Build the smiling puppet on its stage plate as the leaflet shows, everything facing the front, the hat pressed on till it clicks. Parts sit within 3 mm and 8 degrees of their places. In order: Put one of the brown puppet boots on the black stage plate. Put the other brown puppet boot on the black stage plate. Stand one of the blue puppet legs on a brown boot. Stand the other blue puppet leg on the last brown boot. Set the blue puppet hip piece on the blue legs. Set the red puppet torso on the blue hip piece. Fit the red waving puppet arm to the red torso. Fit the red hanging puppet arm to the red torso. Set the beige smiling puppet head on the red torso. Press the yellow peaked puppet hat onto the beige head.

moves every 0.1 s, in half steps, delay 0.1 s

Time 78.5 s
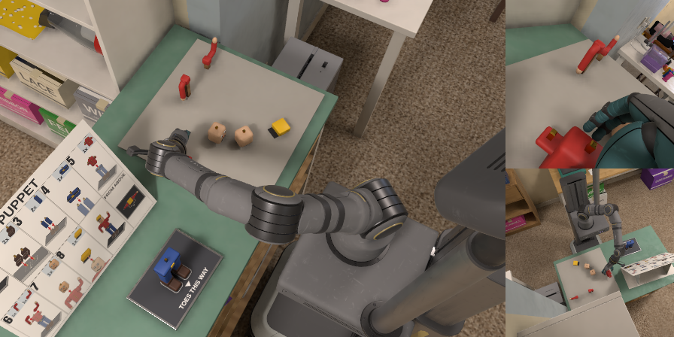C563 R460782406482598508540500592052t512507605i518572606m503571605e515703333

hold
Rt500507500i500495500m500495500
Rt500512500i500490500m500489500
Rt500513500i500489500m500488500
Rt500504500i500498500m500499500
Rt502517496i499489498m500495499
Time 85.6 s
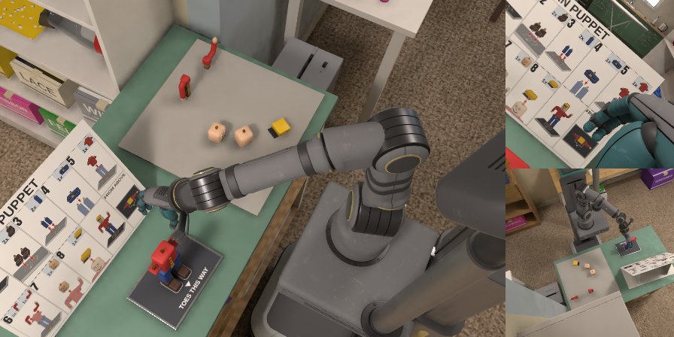C563 R460742351493599489414500552052t512507604i518572605m503571605e561671350

R490520615508500497500
R489522621510498496500
R488528628510498496500
R490530638510498494500
R492534649510498494500
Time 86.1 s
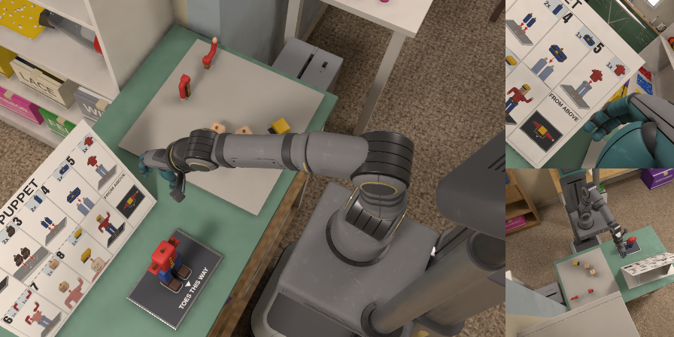C563 R457747377496600495414500551052t512507604i518572605m503571605e553673343

R496534659510498494500
R500536665511498495500
R506536671511498495500
R513536671513498494500
R522536670513498494500
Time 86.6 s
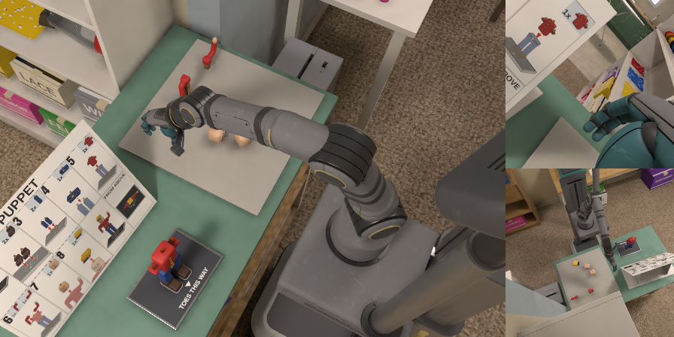C563 R457754406500600502413500549052t512507604i518572605m503571605e539678351

R530536668513498494500
R537538668511498495500
R542538665510498494500e466546585
R549536663513498494500
R552536661513498494500
